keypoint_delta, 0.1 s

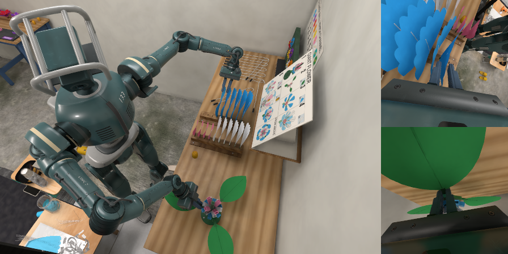R 9 1003 287, 54 82 -20, 32 2 95, 9. L 170 859 886, -25 86 -44, -97 -21 15, 17. Base. Camera 1877, -3 81 59, 100 3 0

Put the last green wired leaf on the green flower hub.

R504501500503500507497500490 L500500500 B500500500
